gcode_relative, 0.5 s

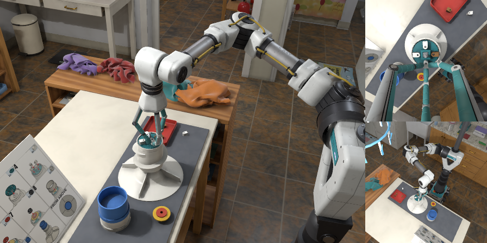R 577 -81 209, 0 1 -100, -99 -12 0, 8, tips 0 -13 198, 10 5 199, -6 4 198. Base. Camera 322 717 979, 15 -76 -63, -97 -23 4

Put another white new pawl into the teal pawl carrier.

G91 G1 X0.1 Y0.8 Z-9.6 A0.0 B0.0 C0.0 S0.0
M100 (thumb) 1.0 0.0 0.0
M100 (index) -1.0 0.9 -1.0
M100 (middle) -1.2 -0.8 -0.6
